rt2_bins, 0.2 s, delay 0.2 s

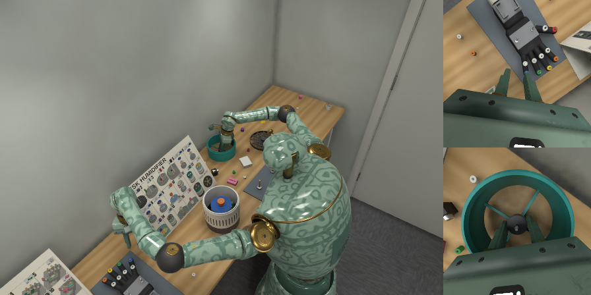R 653 -212 34, 19 18 -97, 72 -70 2, 39. L 519 502 165, -23 26 -94, 74 67 1, 28. Base. Camera -170 737 1251, 47 -54 -69, -79 -61 -6

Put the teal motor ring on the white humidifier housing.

0 119 139 166 128 128 136 187 128 128 128 128 128 128 189 128 128 128
